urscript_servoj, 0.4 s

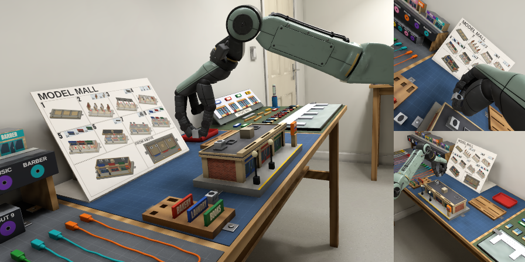R joints -2 18 99 -12 -80 17, 695 -1 137, 3 0 -100, 96 -29 3, 14, tips 20 39 149, 31 72 150, 8 72 150, -13 51 69. Torso joints 756. Base. Camera 523 670 281, 24 -95 -21, -97 -23 -10
servoj([-0.0346, 0.3155, 1.7192, -0.2020, -1.3882, 0.3050])
rq_move(224)
set_thumb([0.020, 0.039, 0.149])
set_index([0.031, 0.072, 0.150])
set_middle([0.008, 0.072, 0.150])
set_ring([-0.013, 0.051, 0.069])
set_torso([0.756])
set_base([0.000, 0.000, 0.0000])

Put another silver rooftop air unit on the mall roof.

servoj([0.0794, 0.1887, 1.8878, -0.1560, -1.4286, 0.2289])
rq_move(255)
set_thumb([0.020, 0.047, 0.147])
set_index([0.030, 0.069, 0.149])
set_middle([0.008, 0.069, 0.149])
set_base([0.000, 0.000, -0.0004])
